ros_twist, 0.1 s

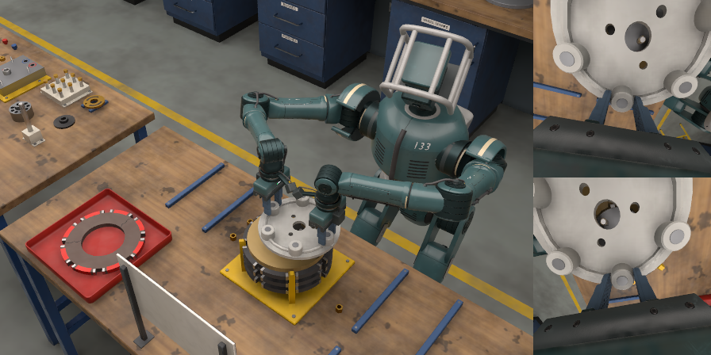R 467 -205 239, 0 0 -100, 100 5 0, 39. L 458 -16 238, -1 1 -100, -100 -6 1, 38. Base. Camera 1388 624 1490, -54 -50 -68, -66 75 -3

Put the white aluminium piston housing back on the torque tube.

right_twist: {linear: {x: 0.015, y: -0.125, z: -0.027}, angular: {x: 0.00, y: 0.00, z: -0.16}}
right_gripper: {position: 0.029}
left_twist: {linear: {x: 0.041, y: -0.128, z: -0.028}, angular: {x: 0.06, y: 0.05, z: -0.16}}
left_gripper: {position: 0.000}
cmd_vel: {linear: {x: 0.000, y: 0.000}, angular: {z: 0.00}}
